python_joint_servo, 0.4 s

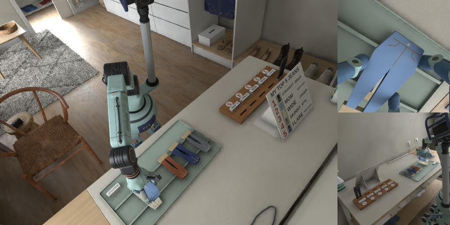R joints 35 28 77 14 60 43, 493 -316 98, 16 2 -99, 10 -99 -1, 70, tips 0 -46 147, 37 22 147, -34 20 146. Torso joints 189. Base. Camera 928 -404 1001, -56 37 -74, 67 72 -15
arm.servo_j([0.619, 0.491, 1.340, 0.249, 1.052, 0.752])
arm.gripper.move(0.070)
arm.move_thumb(0.000, -0.046, 0.147)
arm.move_index(0.037, 0.022, 0.147)
arm.move_middle(-0.034, 0.020, 0.146)
torso.move(0.189)
base.move(0.000, 0.000, 0.000)

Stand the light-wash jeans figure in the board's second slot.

arm.servo_j([0.497, 0.232, 1.726, 0.385, 0.749, 0.715])
arm.gripper.move(0.055)
arm.move_thumb(0.000, -0.035, 0.146)
arm.move_index(0.032, 0.014, 0.145)
arm.move_middle(-0.033, 0.014, 0.146)
